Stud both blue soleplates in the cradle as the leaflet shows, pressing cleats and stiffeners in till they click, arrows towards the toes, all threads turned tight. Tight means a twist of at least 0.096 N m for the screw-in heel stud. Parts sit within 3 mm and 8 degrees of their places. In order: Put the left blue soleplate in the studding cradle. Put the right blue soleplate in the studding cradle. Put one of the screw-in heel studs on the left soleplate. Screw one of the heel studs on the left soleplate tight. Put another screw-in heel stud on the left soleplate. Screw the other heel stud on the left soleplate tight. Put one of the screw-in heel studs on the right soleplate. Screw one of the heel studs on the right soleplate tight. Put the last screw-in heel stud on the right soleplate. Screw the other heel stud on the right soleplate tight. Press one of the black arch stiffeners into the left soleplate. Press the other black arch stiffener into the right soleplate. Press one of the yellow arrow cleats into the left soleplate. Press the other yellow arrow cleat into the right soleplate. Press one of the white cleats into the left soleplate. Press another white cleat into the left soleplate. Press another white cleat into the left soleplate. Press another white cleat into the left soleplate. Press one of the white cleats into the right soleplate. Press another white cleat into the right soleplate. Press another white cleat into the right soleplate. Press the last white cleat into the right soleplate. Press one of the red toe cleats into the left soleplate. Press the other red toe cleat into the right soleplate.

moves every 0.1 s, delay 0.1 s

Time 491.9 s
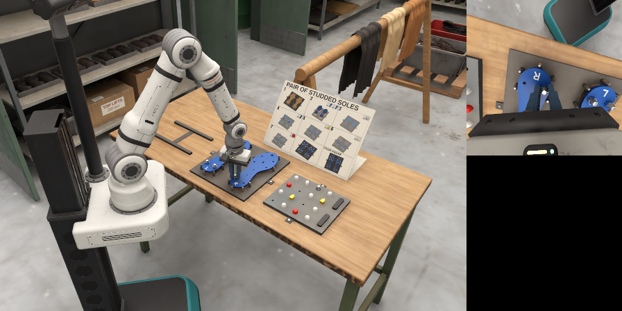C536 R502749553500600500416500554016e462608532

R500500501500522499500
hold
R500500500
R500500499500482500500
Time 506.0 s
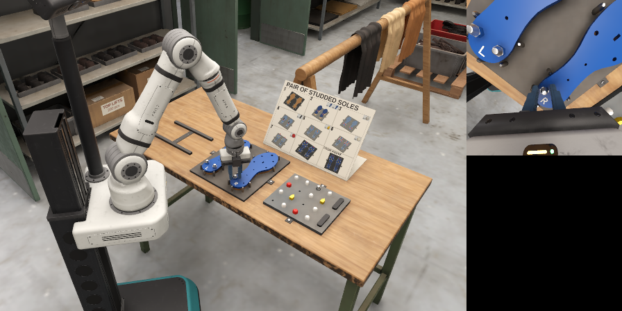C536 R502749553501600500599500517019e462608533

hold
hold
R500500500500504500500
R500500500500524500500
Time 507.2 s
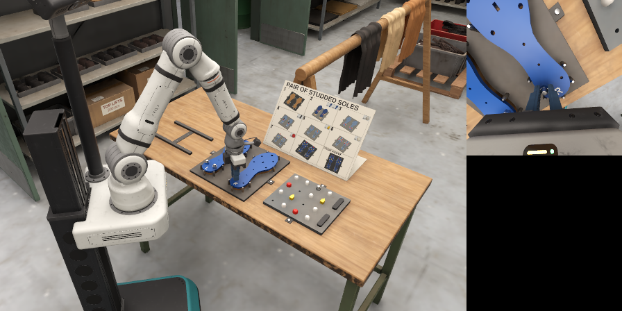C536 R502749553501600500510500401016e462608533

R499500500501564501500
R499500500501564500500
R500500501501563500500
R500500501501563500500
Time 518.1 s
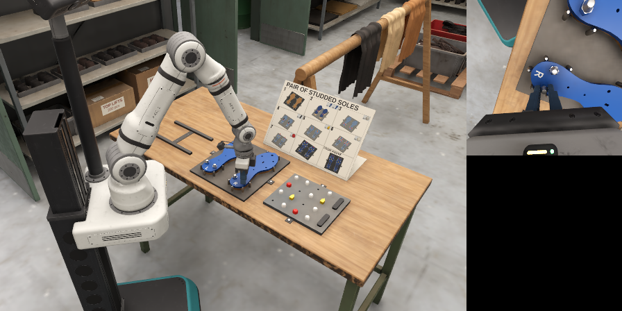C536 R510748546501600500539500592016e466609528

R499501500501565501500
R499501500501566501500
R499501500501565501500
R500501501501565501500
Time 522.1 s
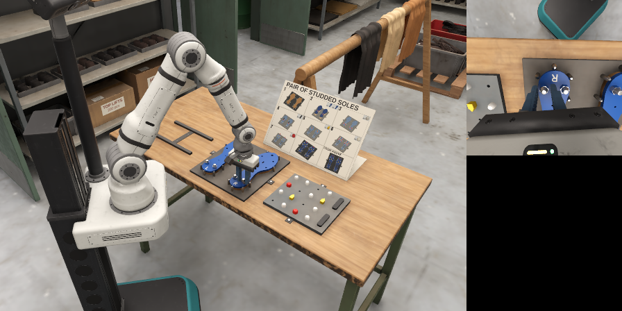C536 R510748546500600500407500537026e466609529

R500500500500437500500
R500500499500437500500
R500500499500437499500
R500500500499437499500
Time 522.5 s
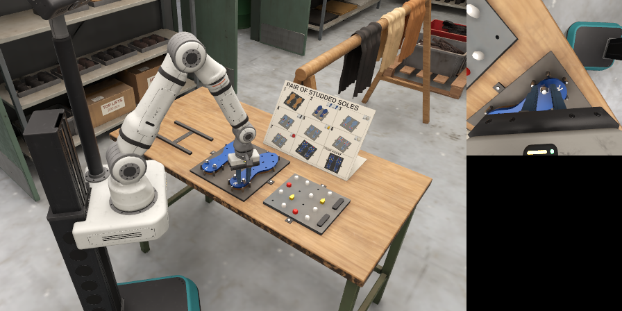C536 R510748546500600500412500452026e466609528

R500500500499437500500
R500500500499437500500
R500500500500437500500
R499500500500437500500
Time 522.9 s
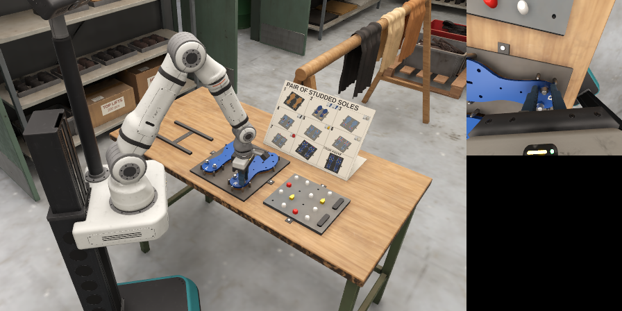C536 R510749546500600500480500402026e466609529

R500499500500437500500
R500500500499437499500
R500500500499437499500
R499500500499437500500
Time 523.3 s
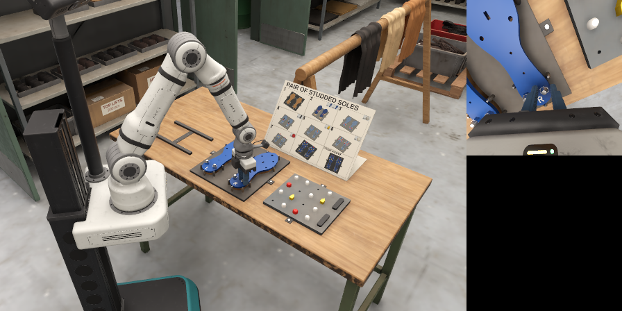C536 R510748546500600500553500415026e466609528

R500499500500438500500
R500500500500438500500
R500500500500437499500
R500500500499437499500
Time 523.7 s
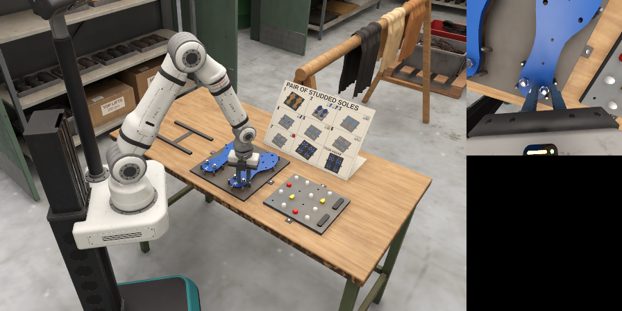C536 R510748546500600500600500497026e466609528

R500500500499437499500
R500500500499437500500
R500500500500438500475
R500499500500457500500
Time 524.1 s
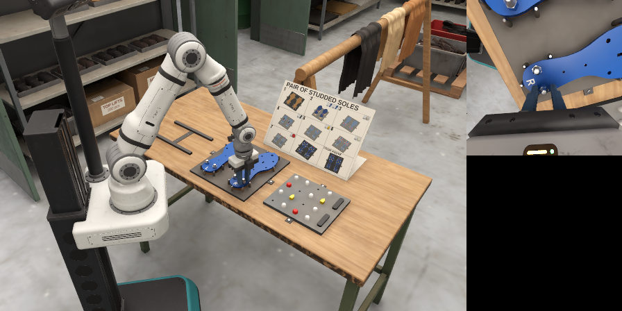C536 R510749546500600500574500567026e466609529

R500499499500480500500
R500500500
R500500500500501500500
R500500500500520500500
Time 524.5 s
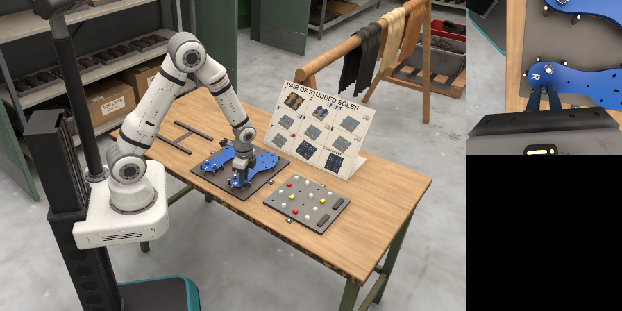C536 R510748546500600500543500590016e466609529

R500500500500543500500
R500500500500559500500
R500500500500562500500
R500500500501563500500
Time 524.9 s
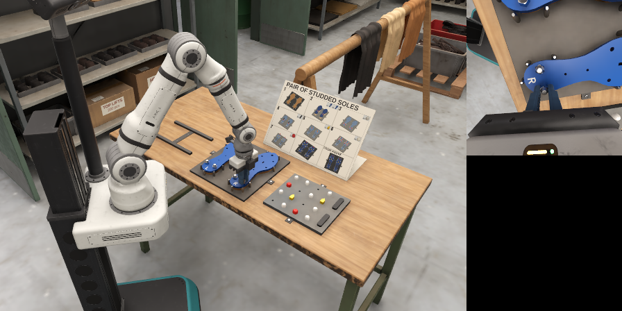C536 R510749546500600500580500560016e466609529

R500500500501563500500
R500500500501563500500
R500500500501563500500
R500500500501563500500
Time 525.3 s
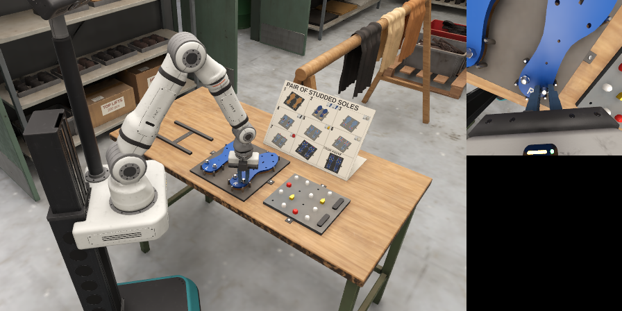C536 R510749546500600500594500467016e466609529

R500500500501563501500
R500500500501563501500
R500500500501563500500
R500500500501563500500
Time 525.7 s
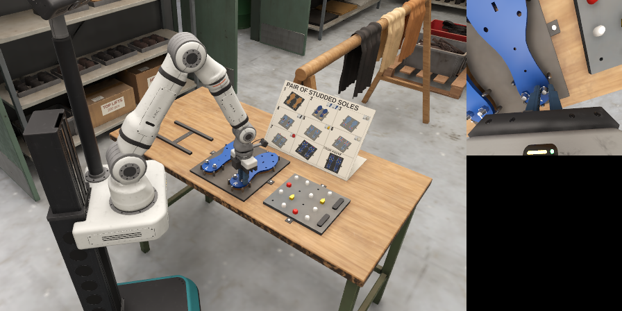C536 R510749546500600500545500411016e466609529

R500500500501563500500
R500500500501563500500
R500500500501563500500
R500500501501563500500
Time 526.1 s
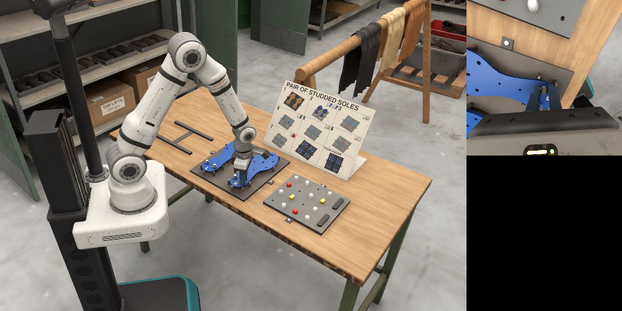C536 R510749546500600500451500413016e466609529

R500500501501563500500
R500500500501563500500
R500500500501563500500
R500500500501563500500
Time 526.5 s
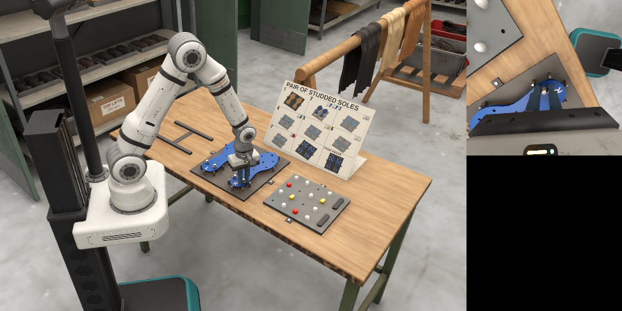C536 R510749546500600500404500471016e466609529

R500500500501563500500
R500500500501563500500
R500500500501561500510
R499500500501543500500
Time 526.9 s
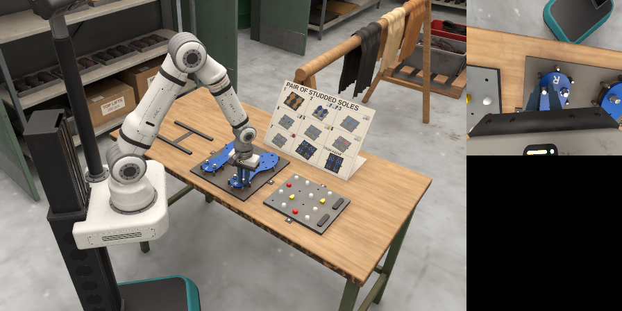C536 R510749546500600500423500564016e466609529

R499500500500520500500
hold
R500500500500499500500
R500500500500480499500
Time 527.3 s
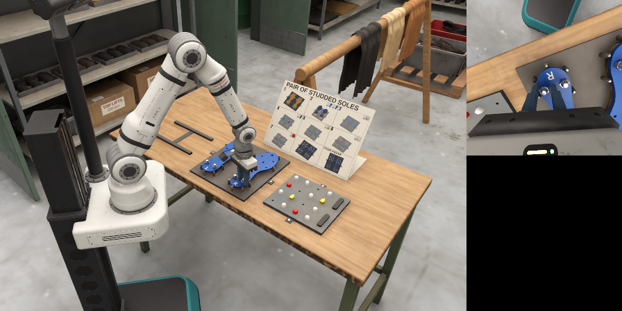C536 R510749546500600500443500583026e466609529

R500500500500457499500
R500499500500441500500
R500499500499438500500
R500500500499437500500
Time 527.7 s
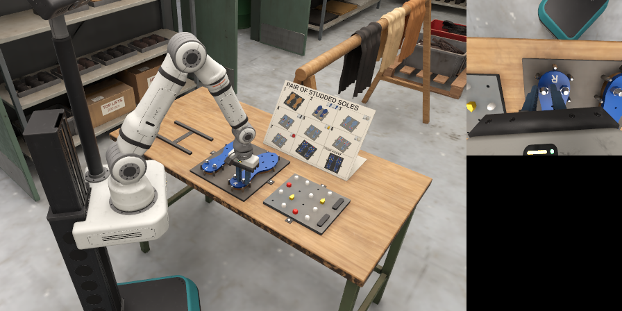C536 R510749546500600500407500537026e466609529

R500500500500437499500
R500500500500437500500
R500500500500437500500
R500500500499437500500
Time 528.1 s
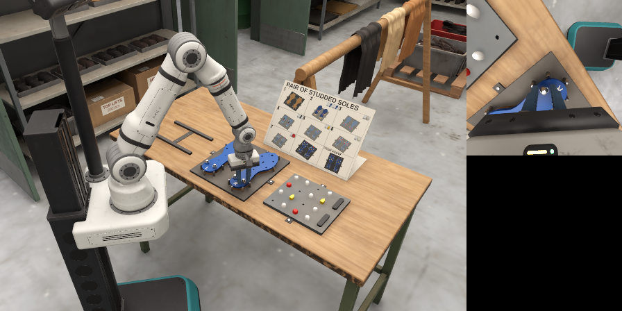C536 R510749546500600500407500462026e466609528

R500500500499437499500
R500499500500437499500
R500499500500437500500
R500500500499437500500
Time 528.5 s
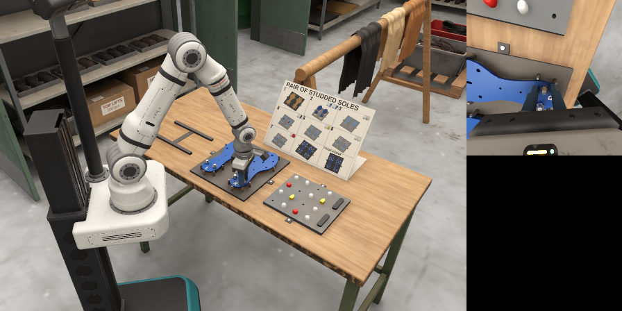C536 R510749546500600500470500405026e466609529

R500500500499437500500
R500500500499437500500
R500500500500438500500
R500500500500437499500
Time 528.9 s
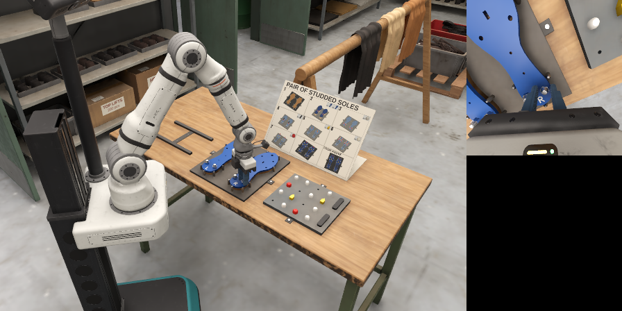C536 R510749546500600500562500422026e466609529

R500500500500437499500
R499499500499437499500
R500500500499437500500
R500500500499437500500
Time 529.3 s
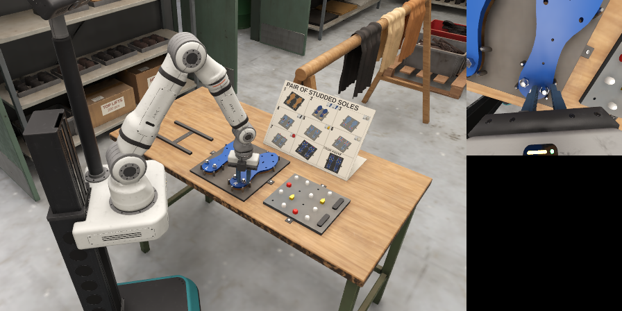C536 R510749546500600500599500486026e466609529

R500500500500437500500
R499500500500437499500
R500500499500439499475
R500500499500457499500
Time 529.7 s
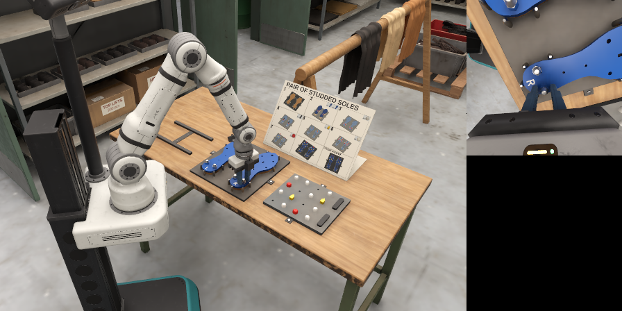C536 R510749546500600500566500575026e466609529

R500499500500480500500
hold
hold
R500500500
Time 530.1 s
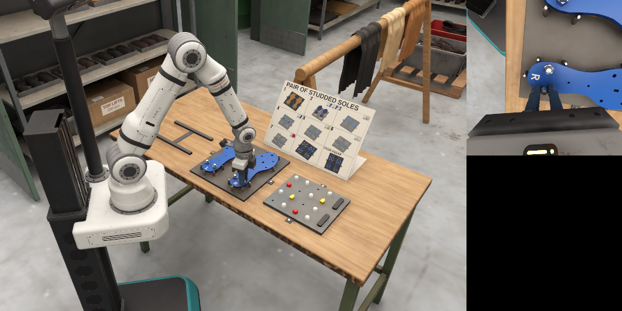C536 R510749546500600500543500590017e466609528

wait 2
R500499500500524500500
R500498500500549500500
R500498500500562500500
R500499500500563501500
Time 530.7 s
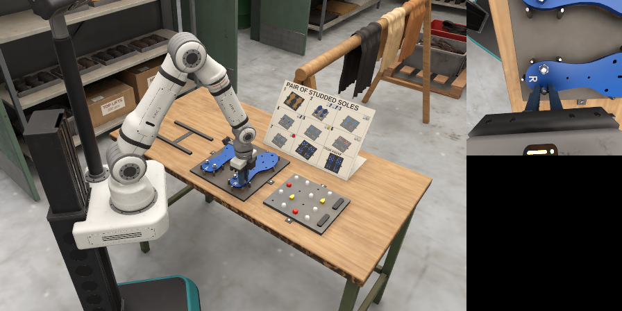C536 R510749546500600500576500565017e466609529

R500500500501563500500
R500500500501563500500
R500499500501563500500
R500499500501563501500
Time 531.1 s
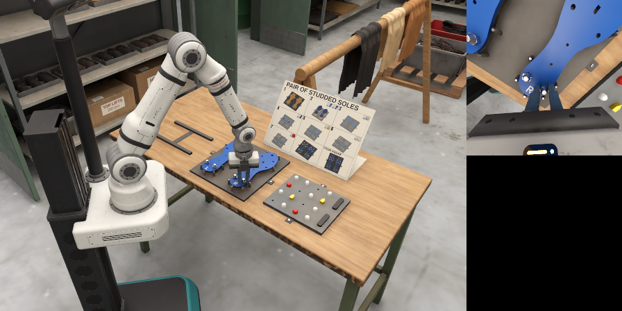C536 R510749546500600500600500494017e466609529

R500500500501563501500
R500500500501563500500
R500500500500563500500
R499499500500563500500
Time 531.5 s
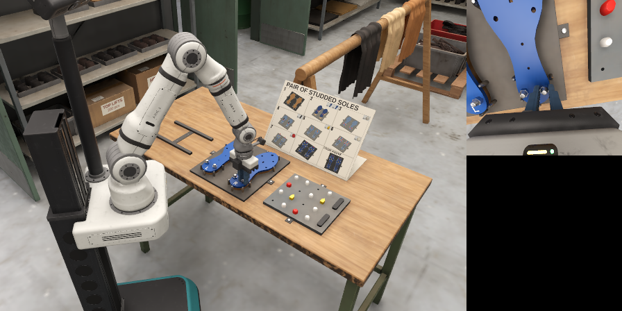C536 R510749546500600500551500414017e466609529

R499499500501563501500
R500499500501563500500
R500500500501563500500
R500500500501563500500
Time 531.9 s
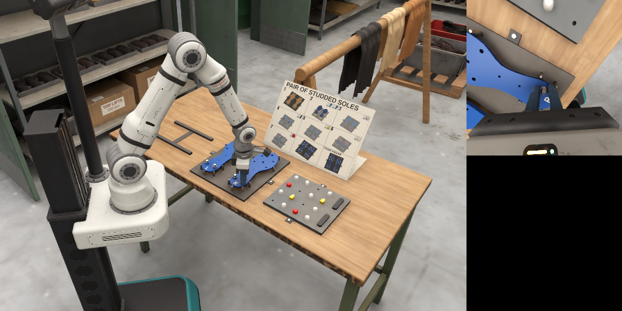C536 R510749546500600499466500406017e466609529

R500500500501563500500
R500499500501563500500
R500499500501563500500
R500499500501563500500
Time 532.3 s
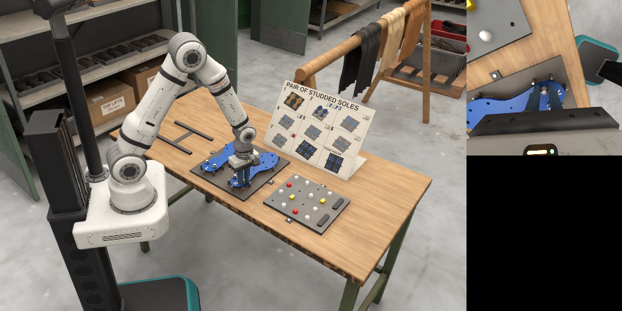C536 R510749546500600500406500465017e466609529

R500500500501563500500
R499500500500563500500
R499500500500563500500
R500499500500559500510
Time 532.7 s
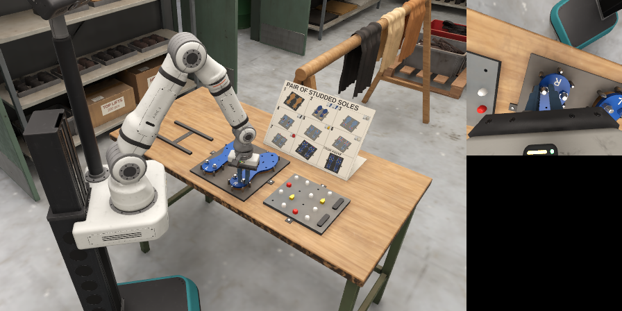C536 R510749546500600500413500550017e466609529

R500499500501538500508
R500499500501516500500
hold
R500500500500496500500
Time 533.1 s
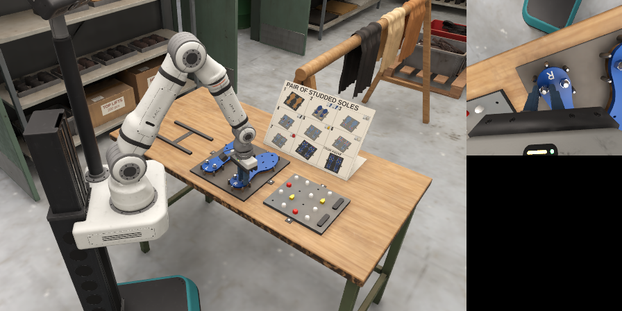C536 R510749546500600500443500582025e466609529

R500500500499475500500
R500500500499453500500
R500500500500440500500
R500500500500438500500
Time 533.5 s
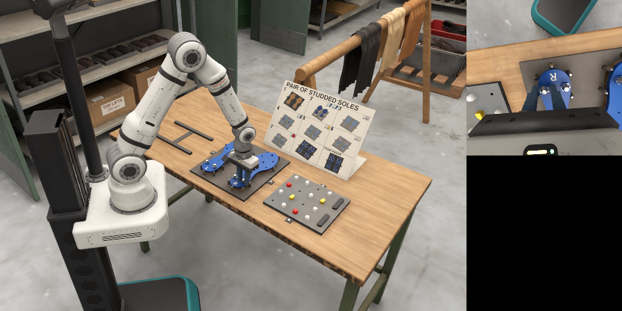C536 R510749546500600500421500561025e466609529

R500500500499437500500
R499500500499437500500
R499500500500437500500
R500500500500437500500
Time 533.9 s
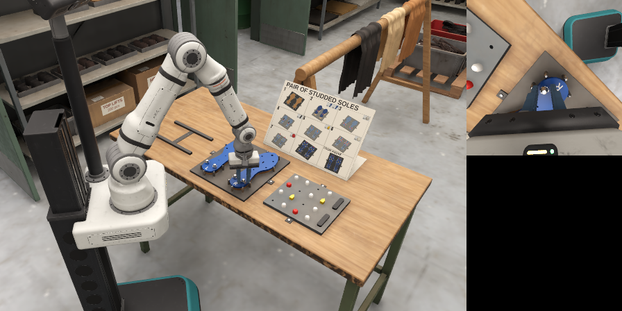C536 R510749546500600500402500479025e466609529

R500499500500437499500
R500499500499437499500
R500500500499437500500
R500500500499437500500
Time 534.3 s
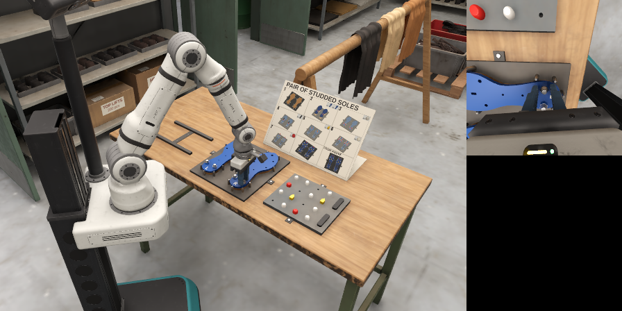C536 R510749546501600500463500407025e466609529

R500500500500437500500
R500499499500437500500
R500500500499437500500
R500500500499437499500
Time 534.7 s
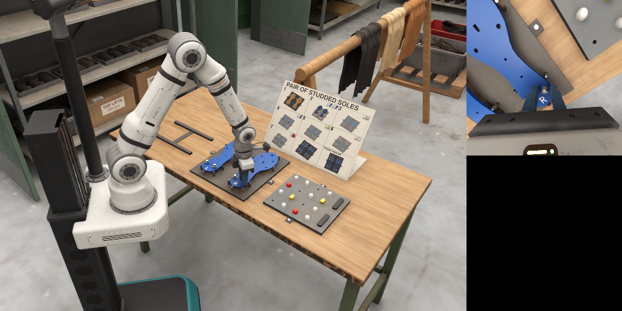C536 R510749546500600500548500412025e466609529

R499500500499437500500
R500499499500438500500
R500500500500437500500
R500500500500437499500
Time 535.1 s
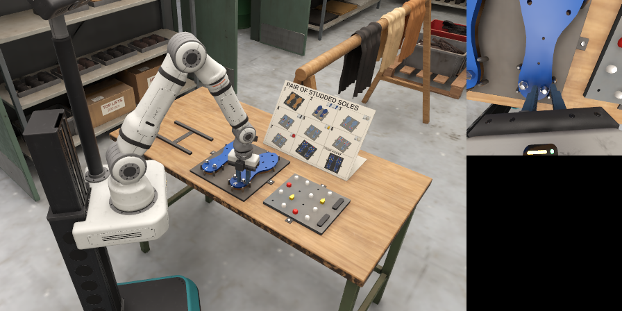C536 R510749546500600500595500469025e466609529

R500500500499437499500
R500500500499437499500
R500500500499437500500
R500500500500441500475
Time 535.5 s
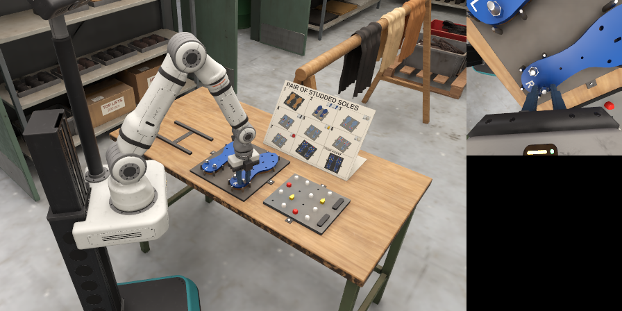C536 R510749546500600500578500562025e466609529

R500499500500462500500
R500500500500484500500
hold
R500500500500504500500
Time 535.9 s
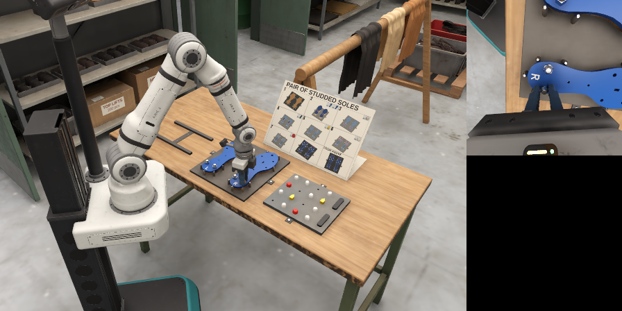C536 R510749546500600500543500590017e466609529

R500500500500525500500
R500500500500547500500
R500500500500560500500
R500500500501562500500
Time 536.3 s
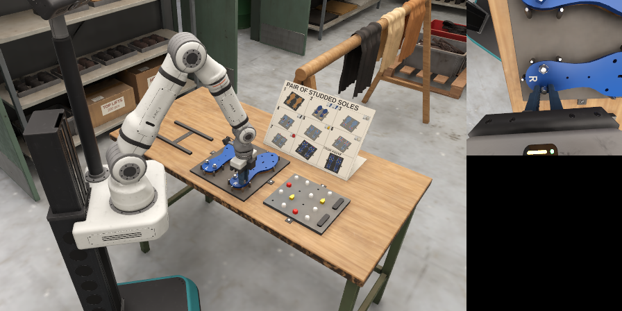C536 R510749546500600500576500565017e466609529

R500500500501563500500
R500500500501563501500
R500500500501563501500
R500500500500563500500
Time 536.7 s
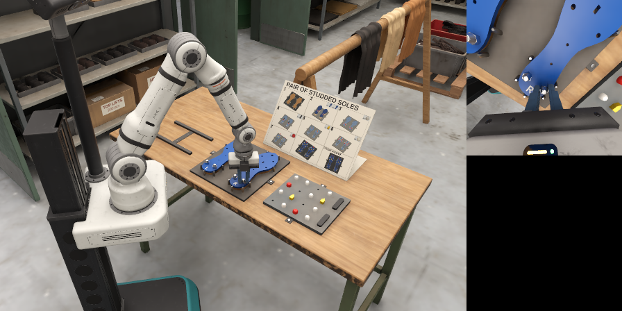C536 R510749546500600500600500494017e466609529

R500500500500563500500
R500500500501563500500
R500500500501563500500
R500500500501563501500
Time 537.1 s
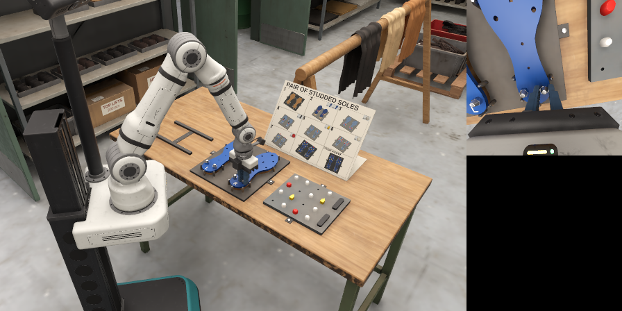C536 R510749546501600500551500414017e466609529

R500500500501563501500
R500500500501563500500
R500500500501563500500
R499500500501563500500
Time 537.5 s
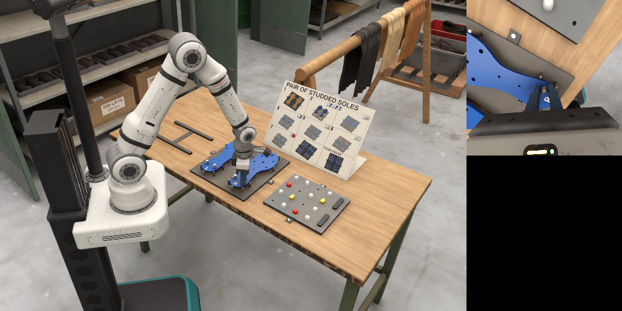C536 R510749546500600500467500406017e466609529

R500500500501563500500
R500500500501563500500
R500500500501563500500
R500500500501563500500
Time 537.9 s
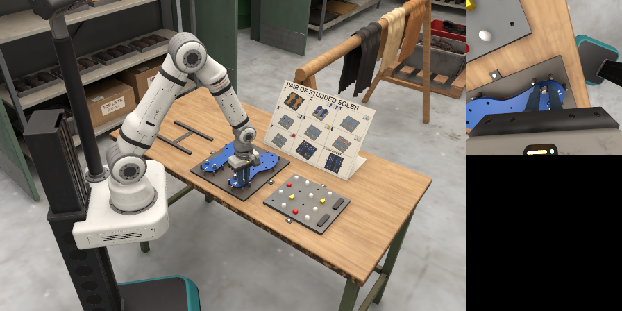C536 R510749546500600500411500455017e467609529

R500500500500563500500
R500500500500563500500
R500500500500563500500
R500500500500559500510
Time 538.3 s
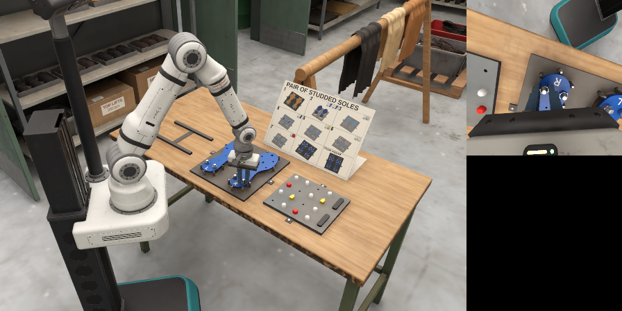C536 R510749546500600500413500549017e466609529

R500500500500538500508
R500500500500516500500
hold
hold
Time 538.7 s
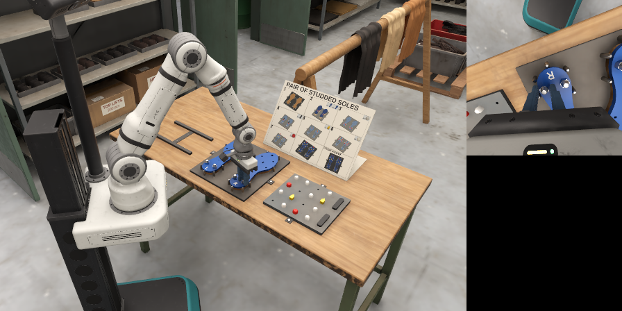C536 R510749546500600500444500583025e466609529

hold
R499500500500477500500
R499499500500453500500
R500499500500440500500
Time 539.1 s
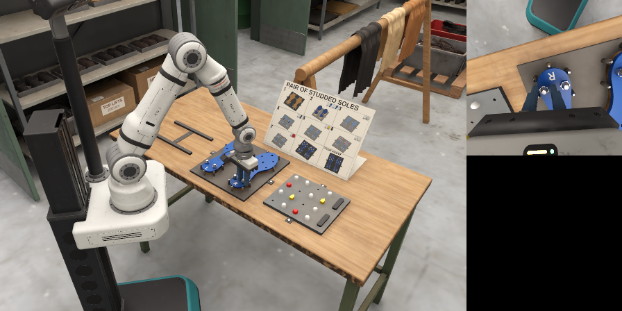C536 R510749546500600500422500562025e466609529

R500500500500440500500
R500500500500440500500
R500500500500440499500
R500499500500439499500
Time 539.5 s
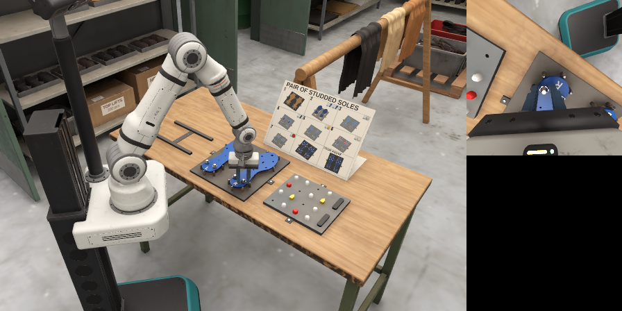C536 R510749546500600500400500494025e466609529

R500500500499439500500
R500500500499440500500
R500500500499440500500
R499500500500440500500
